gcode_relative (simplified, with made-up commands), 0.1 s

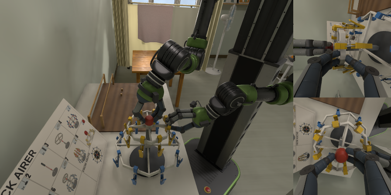R 573 -58 257, -1 1 -100, -96 29 1, 24, tips 0 -24 145, 12 17 146, -12 17 146. L 507 -11 221, 80 -54 -25, -21 15 -97, 9, tips 0 14 144, 12 -12 146, -12 -12 146. Base. Camera 869 262 662, -53 -61 -58, -77 64 3

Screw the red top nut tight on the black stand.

T1 G91 G1 X0.0 Y0.5 Z-0.1 A0.0 B0.0 C-9.6 S8.9
T2 G91 G1 X0.0 Y0.4 Z0.0 A0.0 B0.0 C0.0 S0.0
